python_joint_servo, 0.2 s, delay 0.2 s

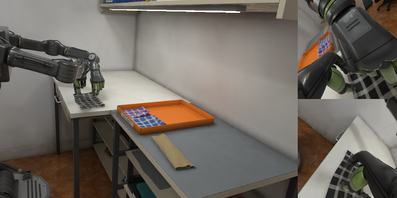R joints 75 21 -88 92 88 -51 -25, 447 56 848, 5 0 -100, 0 100 0, 41, tips 13 12 124, 22 69 125, 5 69 126, -10 40 66, -22 39 59. L joints 78 24 -87 67 112 -60 -57, 544 37 849, 0 -1 -100, 0 100 -1, 34, tips 13 -7 125, 21 -57 125, 4 -57 125, -10 -40 66, -21 -39 60. Torso joints 385. Base. Camera 190 -1460 1318, 42 86 -30, 91 -42 7
right.servo_j([1.313, 0.375, -1.540, 1.600, 1.536, -0.898, -0.438])
right.gripper.move(0.041)
right.move_thumb(0.013, 0.012, 0.124)
right.move_index(0.022, 0.069, 0.125)
right.move_middle(0.005, 0.069, 0.126)
right.move_ring(-0.010, 0.040, 0.066)
right.move_little(-0.022, 0.039, 0.059)
left.servo_j([1.359, 0.416, -1.526, 1.168, 1.951, -1.039, -0.992])
left.gripper.move(0.034)
left.move_thumb(0.013, -0.007, 0.125)
left.move_index(0.021, -0.057, 0.125)
left.move_middle(0.004, -0.057, 0.125)
left.move_ring(-0.010, -0.040, 0.066)
left.move_little(-0.021, -0.039, 0.060)
torso.move(0.385)
base.move(0.000, 0.000, 0.000)

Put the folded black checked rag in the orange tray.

right.move_thumb(0.013, 0.007, 0.124)
right.move_index(0.022, 0.064, 0.125)
right.move_middle(0.003, 0.063, 0.126)
right.move_little(-0.021, 0.039, 0.059)
left.gripper.move(0.035)
left.move_index(0.021, -0.057, 0.126)
left.move_middle(0.004, -0.058, 0.126)
left.move_little(-0.022, -0.039, 0.060)
